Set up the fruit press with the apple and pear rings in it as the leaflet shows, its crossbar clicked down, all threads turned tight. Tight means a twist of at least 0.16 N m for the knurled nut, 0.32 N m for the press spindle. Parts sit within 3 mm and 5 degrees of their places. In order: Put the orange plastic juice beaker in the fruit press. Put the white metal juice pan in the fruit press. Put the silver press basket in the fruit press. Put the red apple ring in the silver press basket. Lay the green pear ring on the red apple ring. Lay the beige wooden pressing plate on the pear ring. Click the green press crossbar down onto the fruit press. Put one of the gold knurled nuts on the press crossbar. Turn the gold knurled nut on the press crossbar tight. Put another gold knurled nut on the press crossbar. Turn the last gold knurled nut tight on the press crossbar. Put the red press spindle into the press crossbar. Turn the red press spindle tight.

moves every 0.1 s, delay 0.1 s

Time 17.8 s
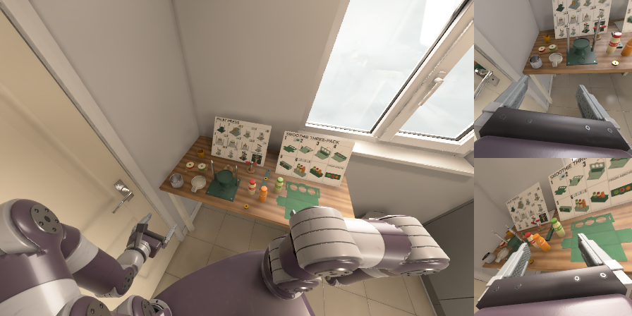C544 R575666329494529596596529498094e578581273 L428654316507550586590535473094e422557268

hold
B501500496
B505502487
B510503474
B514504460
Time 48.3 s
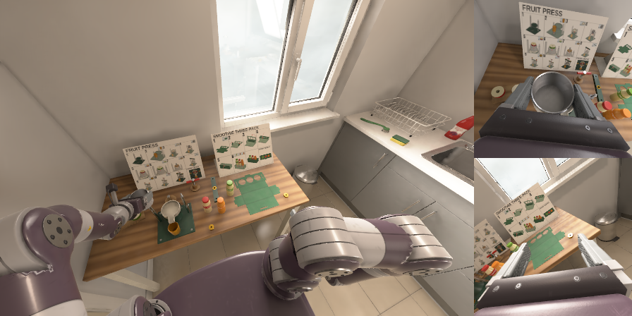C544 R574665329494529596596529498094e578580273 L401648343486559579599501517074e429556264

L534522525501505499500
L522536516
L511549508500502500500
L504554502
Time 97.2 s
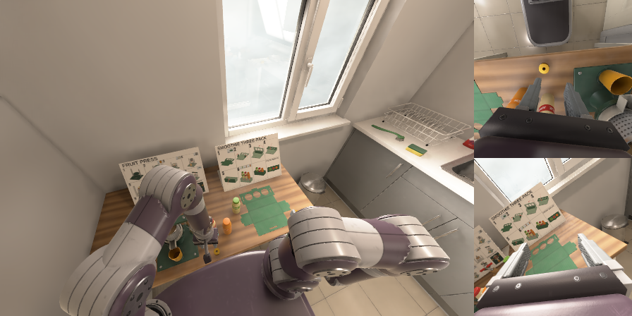C544 R574665328494529595596529497094e577580273 L471698305500600499400499492046e466569296

L512530495501489499500
L506514498501495499500
L501505498e493508480
Le489503479
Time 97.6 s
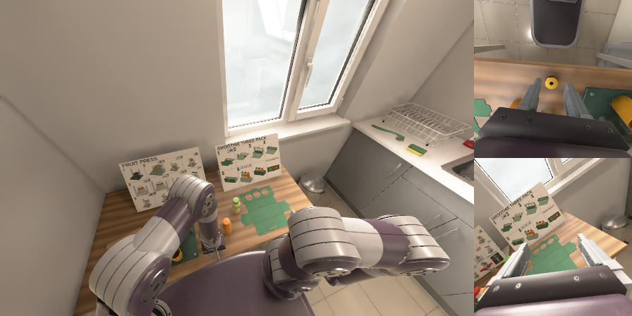C544 R574665328494529595596529498094e577580272 L476709303499600500402499478046e474582300

Le489502479
hold
hold
L499505502500500500503
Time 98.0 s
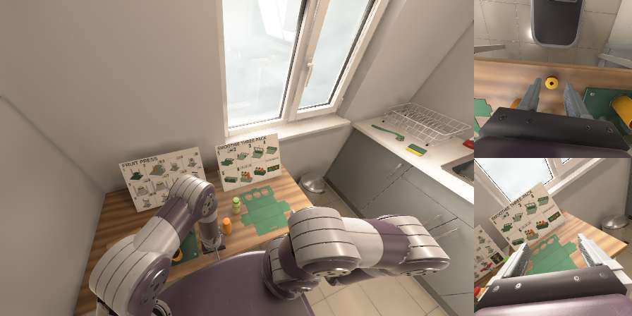C544 R574665328493529596596529498094e577580272 L476709303500600500402500478046e474582300

L499510504
L499515504
L499517503
L499515501
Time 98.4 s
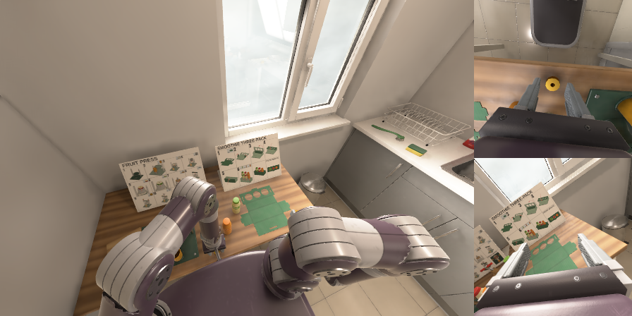C544 R574665328494529595596529498094e577580272 L476714305499600500402499478049e474586301

L500511500
L500505499
hold
L499499499500500499500
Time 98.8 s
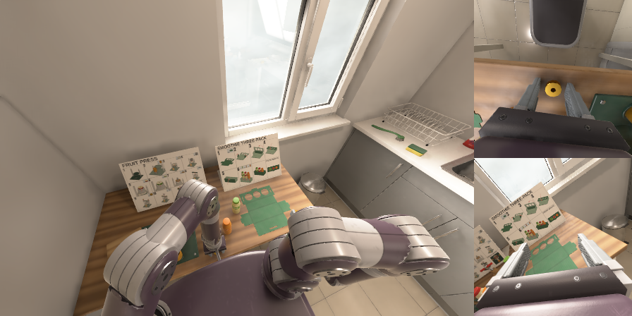C544 R574665328494529595596529498094e577580272 L476718305499600500402499478049e475591303

hold
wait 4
L500500500
hold
hold
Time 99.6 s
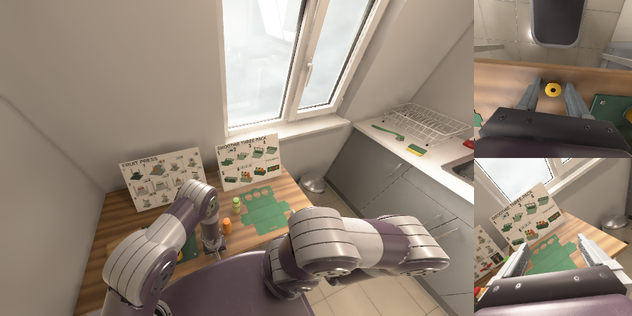C544 R574665328494529596596529498094e577580272 L476718305500600500402500478049e475591303

L499500500
hold
hold
L499499500500500500473
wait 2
L500500499
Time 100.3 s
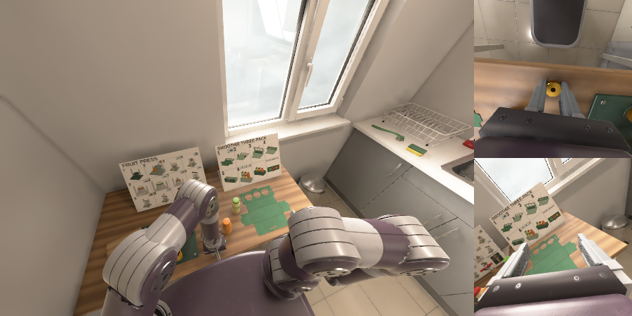C544 R574665328494529596596529498094e577580272 L476718305500600500402500478027e475591303

hold
L500500499500500500494
hold
hold
L498483500
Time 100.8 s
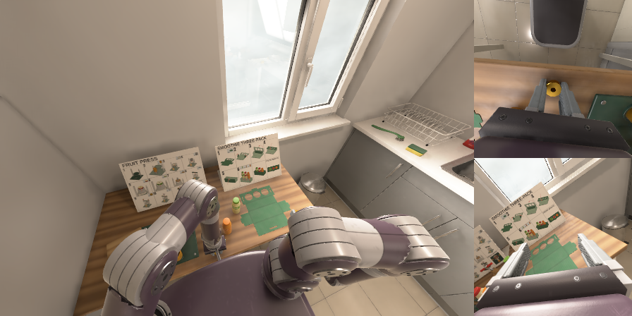C544 R574665328494529596596529498094e577580272 L476718305500600500402500478027e475591303

L495465500500497500500
L484454501500489500500
L472450502500481500500
L464450503500476500500
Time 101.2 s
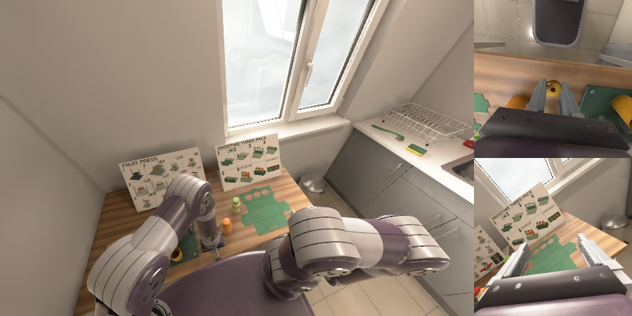C544 R574666328493529596596530498094e576580272 L473706305500600500404500472027e471580300

L461453503499473500500e461457478
L460455503499472500500e463462475
L460456503499472500500
L461456504499473500500
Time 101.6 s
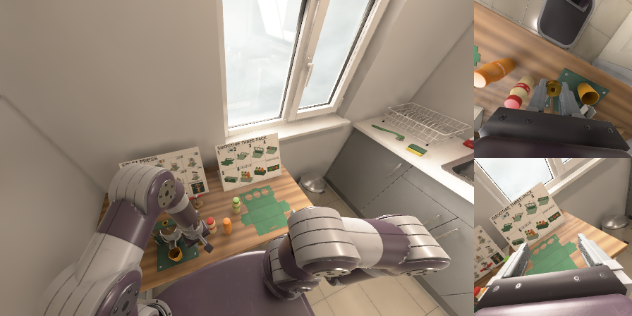C544 R574665328493529596596529498094e577580272 L459686307501600501420501439027e455561291

L461457504499472501500
L460458503499472501500
L459462503499472501500
L459473504499472501500
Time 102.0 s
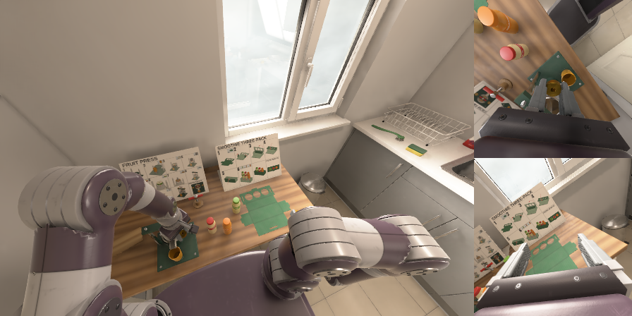C544 R574665329493529596596529498094e577580273 L443668309501600500450501413027e444549278

L458484504500472501500
L457492505500473501500
L457495505500473501500
L456496505500472501500
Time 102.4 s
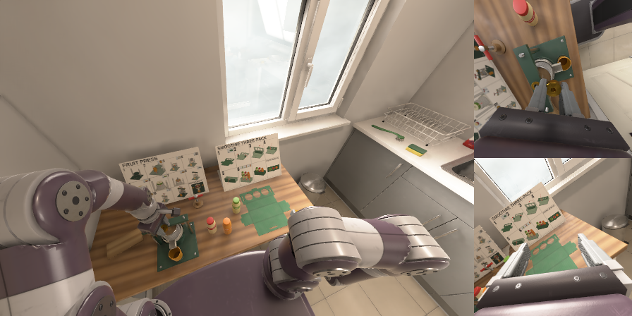C544 R574665329493529596596529498094e577580273 L426661311501600500487500401027e436545273

L455497504500472501500
L458501503499475501500
L463505503500479501500
L475509503500486501500
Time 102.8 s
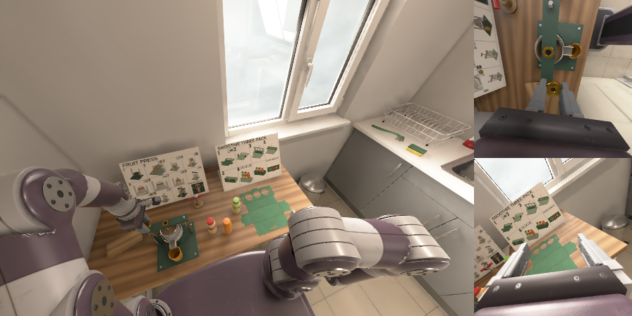C544 R575665329493529596596529498094e577580273 L409660312501600500525500403027e428547275

L486510501500493501500
L495507500
hold
hold
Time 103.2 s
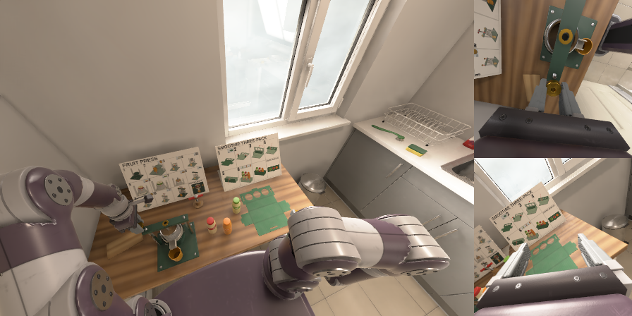C544 R575665328494529595596529498094e577580272 L402663313500600500537500407027e424550278

hold
L505503501
L509506502
L508507502
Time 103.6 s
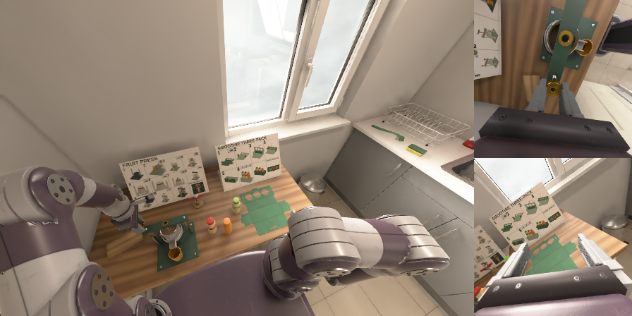C544 R575665329494529596596529498094e577580273 L404664314500600500537500407027e424551278

L503506500
L500505499
L499504499
L499504500
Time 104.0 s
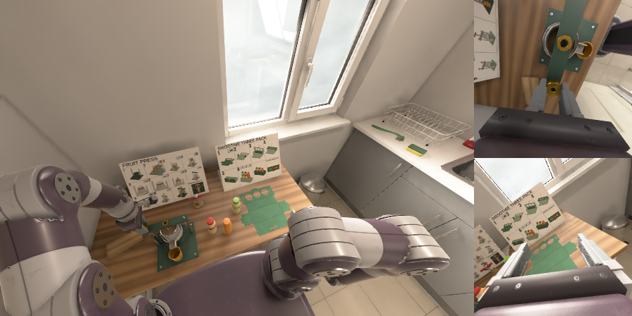C544 R575665328494529595596529498094e577580272 L405667314500600500537500407027e424552280

L500503500
L500503500
L500504500
hold
hold
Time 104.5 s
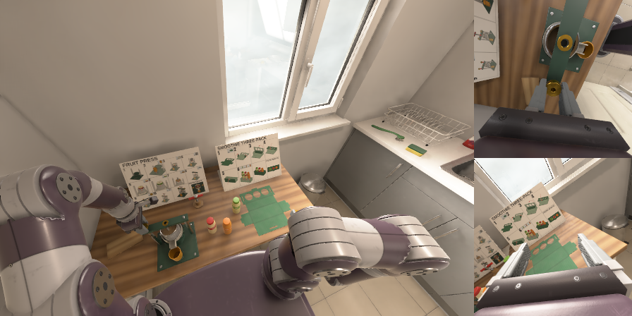C544 R574665329493529596596529498094e577580273 L405668314499600500538500407027e423553281

L499503500
L498501501
L498501500
L498501498
L500501497
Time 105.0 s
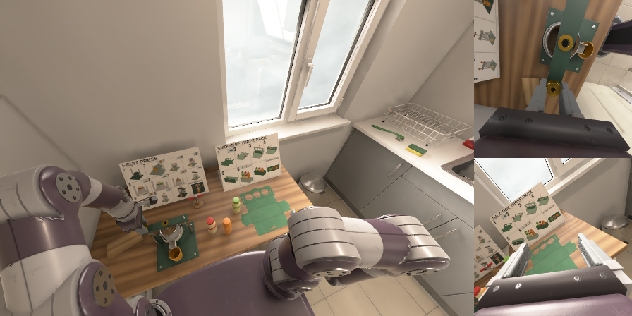C544 R574665328494529596596529498094e577580273 L404668314500600500537500407027e423553281

L501501497500499500500
L502500499
L503500499
L503500500
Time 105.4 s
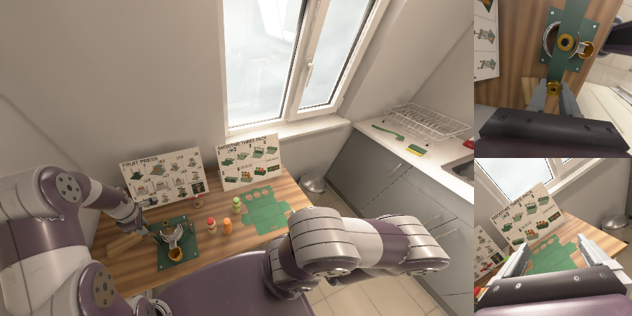C544 R575665328494529595596529498094e577580273 L405668314499600500538500408027e424553281

L503500501
L502500502
L501500502
L500500502
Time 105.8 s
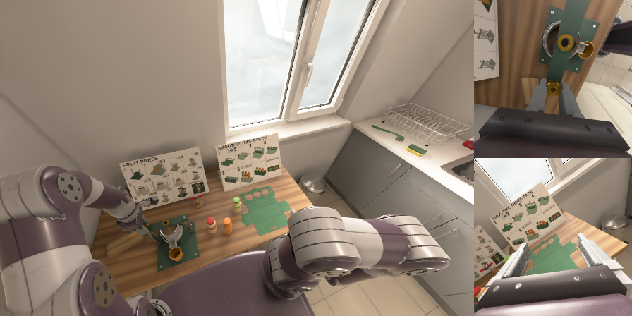C544 R575665329494529596596529498094e577580273 L405668314499600500538500408027e424553281

L499500501
L500500500
L501501500
hold
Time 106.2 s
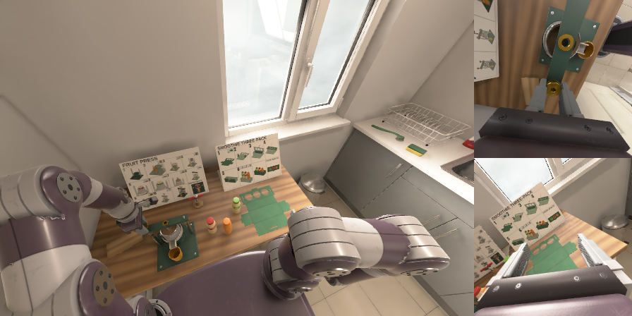C544 R575665329494529596596529498094e577580273 L405668314500600500538500408027e423553281

L501501500
L501500500
hold
L501499500500504500500
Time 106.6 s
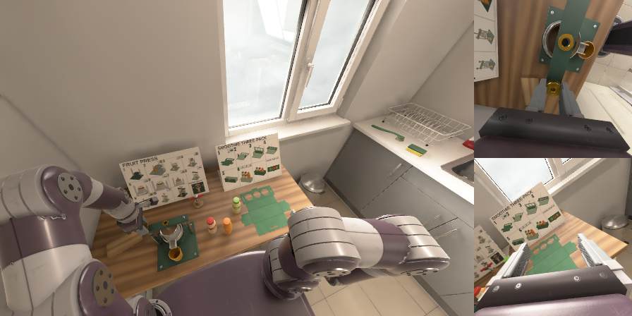C544 R575665329494529596596529498094e577580273 L405669314500600500538500408027e424553281

L501499500500524500500
L501499500500546500500
L501499500500558500500
L501499499500560500500
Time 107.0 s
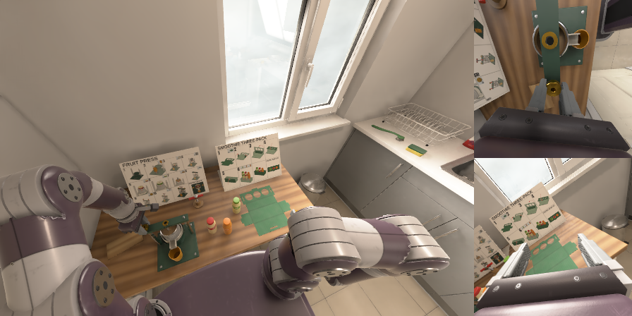C544 R575665328494529596596529498094e577580272 L405669314500600500496500400027e424553281

L501499499500560500500
L501500499500560501500
L501500498500561501500
L501500498500560500500
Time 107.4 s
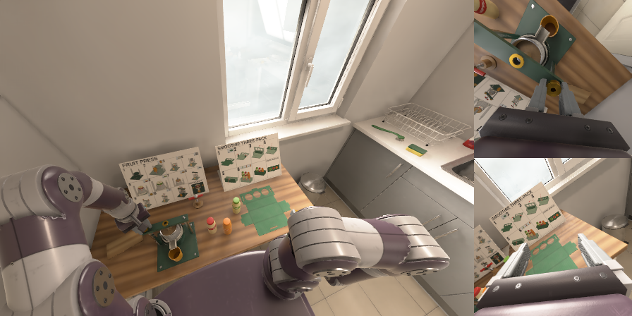C545 R575665328494529595596529498094e577580272 L405669314500600500421500439027e423553281

L501500498500560500500
L500500498500560501500
L500500498500560501500
L499500497500559501500
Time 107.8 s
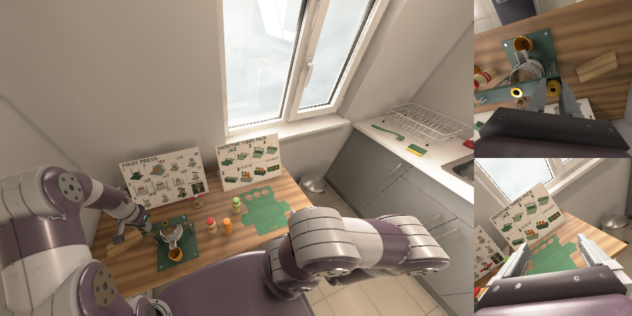C545 R575665328494529595596529498094e577580272 L405669314500600500402500521027e423553281

L499500498500559501500
L499500498500560501500
L498501498500560501500
L498501498500560501500
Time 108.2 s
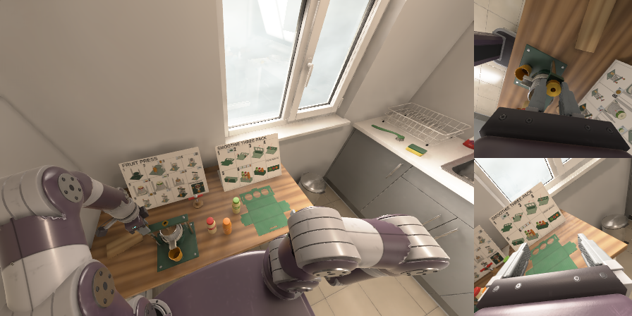C544 R574665328493529595596529498094e577580272 L405669314501600500452501588027e423554281

L498501499501560502500
L498501499501560501500
L498501499501560501500
L498501500500556501500
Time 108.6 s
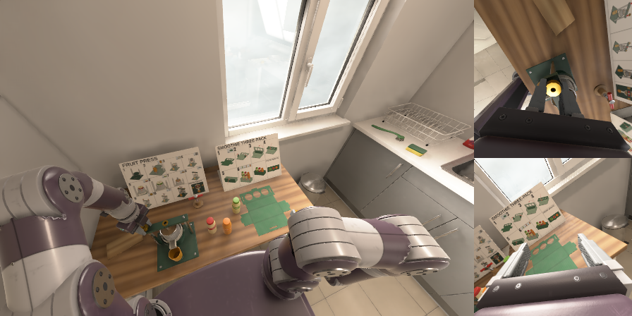C544 R574665329493529596596529498094e577580273 L405669314500600500536500593027e423554281

L498501500500536501500
hold
hold
hold
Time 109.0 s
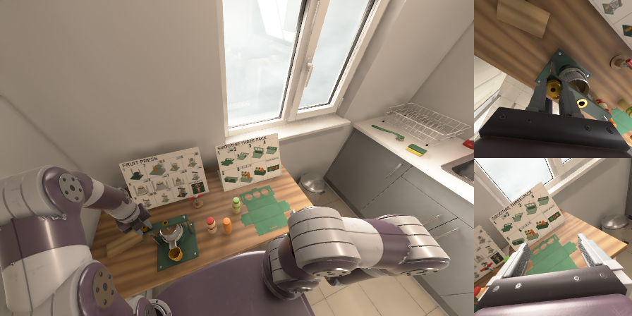C544 R574665329494529596596529498094e577580273 L405669314500600499572500570027e423554281

L499500500500500500500
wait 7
L499500500501476500510
L498501501501453500500
L498501500500442500500
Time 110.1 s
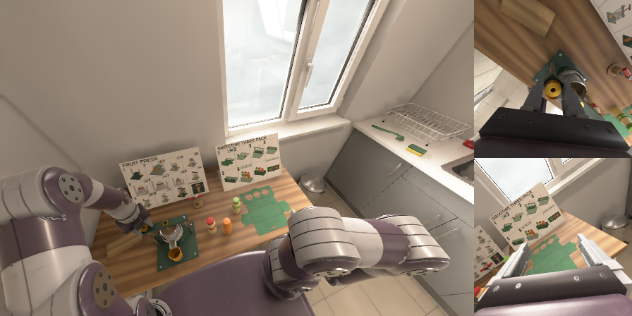C544 R575665329494529596596529498094e577580273 L405669314500600500555500584037e423554281

L499500499499442499500
L500499499500442499500
L500499500500441500500
L500500500500441500500
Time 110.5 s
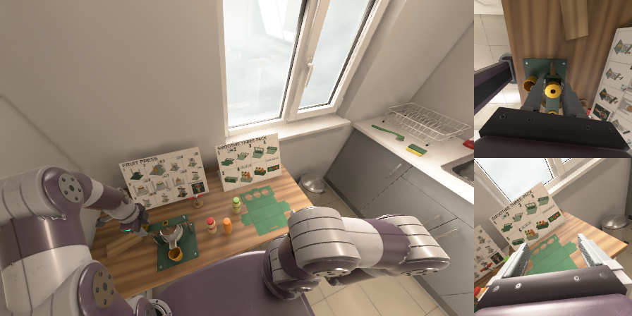C544 R575665328494529596596529498094e577580272 L405670314500600500474500597037e423554281

L500500500500442500500
L500500499500442499500
L500499499500442499500
L500499499500442499500
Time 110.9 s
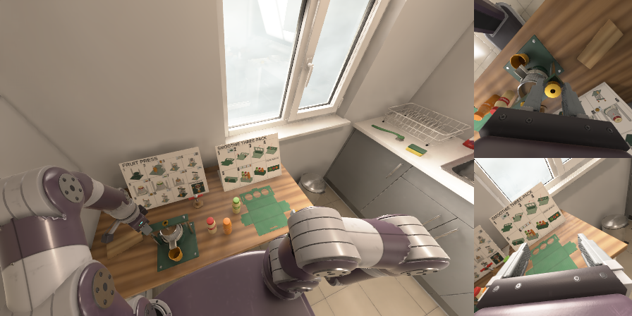C544 R575665328494529596596529498094e577580272 L405670314500600500410500544037e423554281

L500499500500442499500
L500500500500441499500
L499500500500441500500
L499500499500442500500
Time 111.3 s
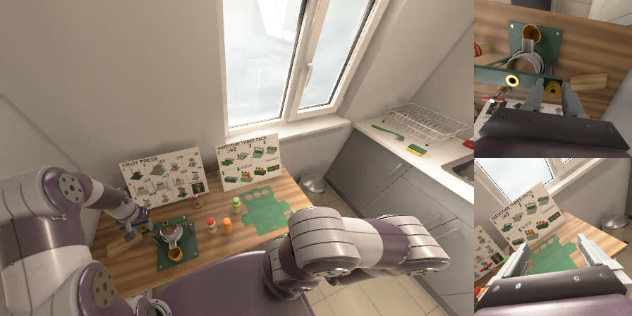C544 R575665328494529596596529498094e577580273 L405670314500600500407500462037e423554281

L500499499500442499500
L500499499500442499500
L500499500500442500500
L500500500500442500500
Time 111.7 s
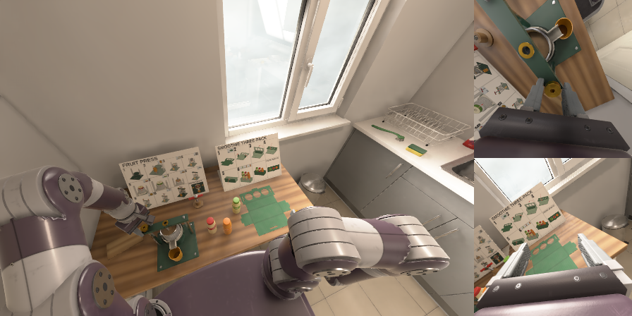C544 R575665328494529596596529498094e577580273 L405669314500600500467500406037e423554281

L500500500501441499500
L500499499501441499500
L499499499500442500500
L499499499500442500500
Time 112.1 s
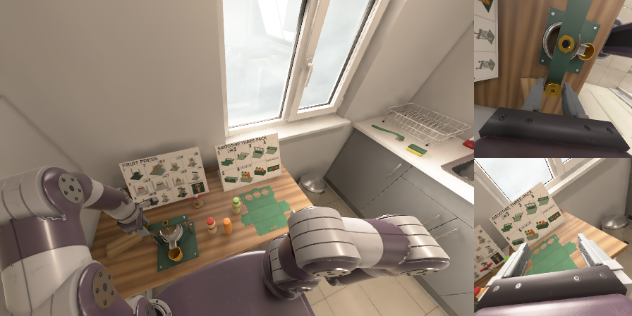C544 R575665328494529596596529498094e577580272 L405669314500600500549500413037e423554281

L500500500500442499500
L500500500500442499500
L500500500500446500500
L500499499500465500500
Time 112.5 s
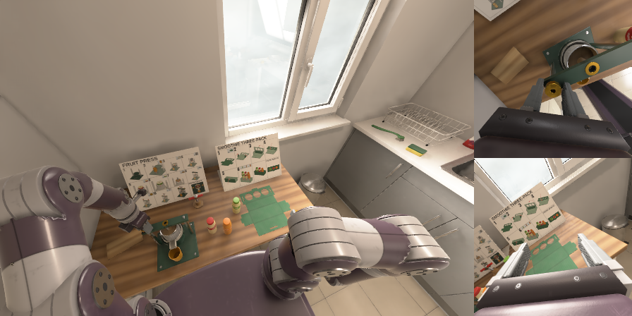C544 R575665328494529596596529498094e577580273 L405669314500600500597500478037e423554281

L500499499500486500500
hold
hold
L500500500500524500485
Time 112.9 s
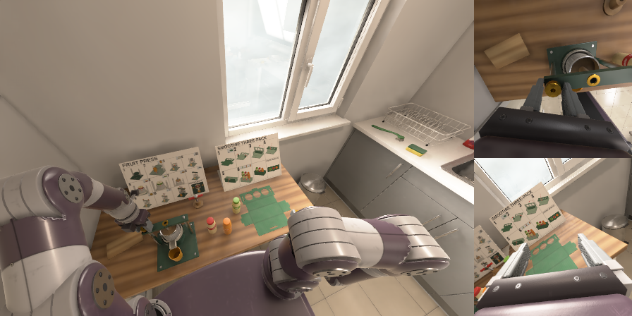C544 R575665329494529596596529498094e577580273 L405669314500600500600500499037e424554281

L500500500500547500500
L500500500500558500500
L500500500500559500500
L500500500500559501493
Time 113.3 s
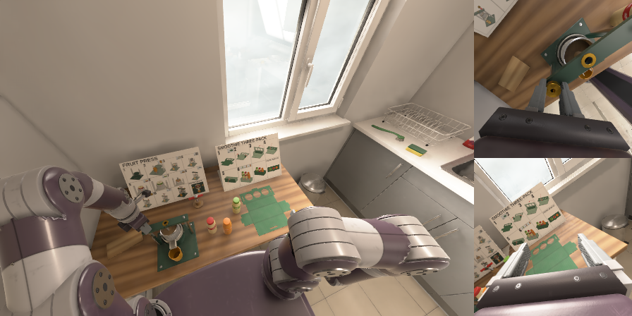C544 R575665329494529596596529498094e577580273 L405669314500600500580500439028e424554281

L500500499501558501500
L500500499500558500500
L499500499500558500500
L499500499500559500500
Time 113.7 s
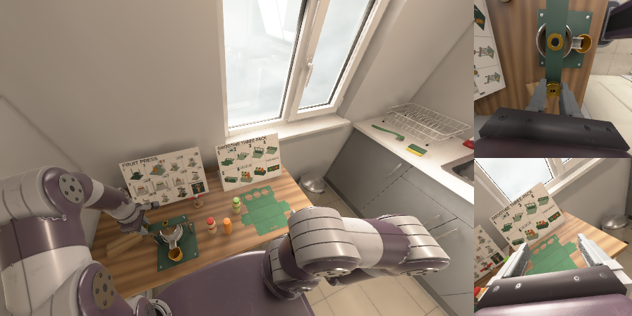C544 R575665328494529595596529498094e577580272 L405669314500600500507500400027e424554281

L499500499500559501500
L499500499500558501500
L499500500500558501500
L499500500500559501500
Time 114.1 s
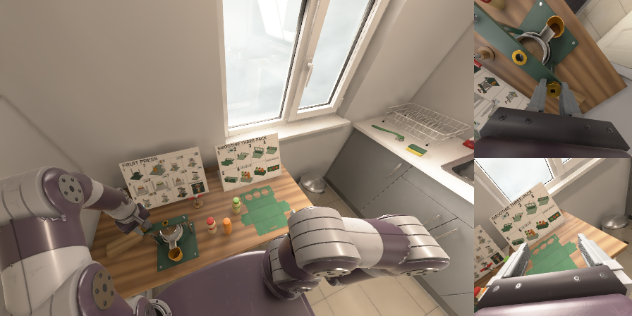C544 R575665328494529595596529498094e577580272 L405669314500600500430500428027e423554281

L499500500500559501500
L499500500500558501500
L499500500500558501500
L499500500500559501500
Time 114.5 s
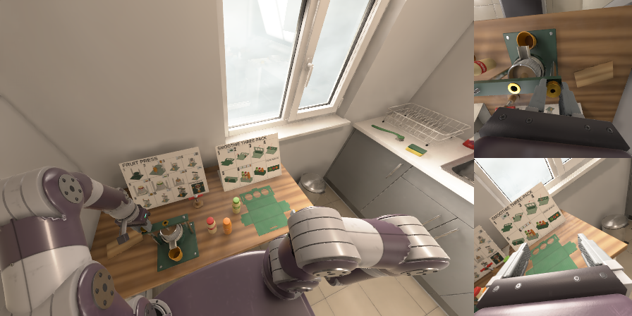C544 R575665329494529596596529498094e577580273 L405670314501600500400501505027e423554281

L499500500500559501500
L499500500501558501500
L500500500501558501500
L500500500501558501500
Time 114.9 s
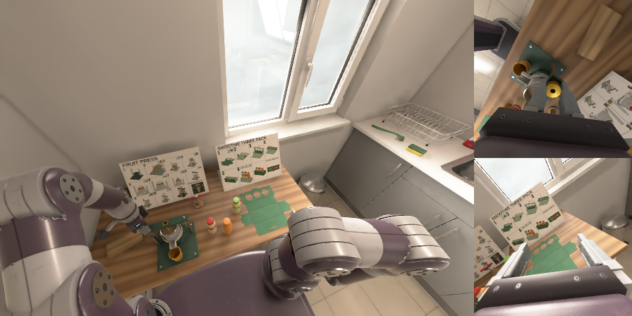C544 R575665329494529596596529498094e577580273 L405670314501600499437501578027e423554281

L500500500501558501500
L500500500501558501500
L500500499501559501500
L500500499501559501500
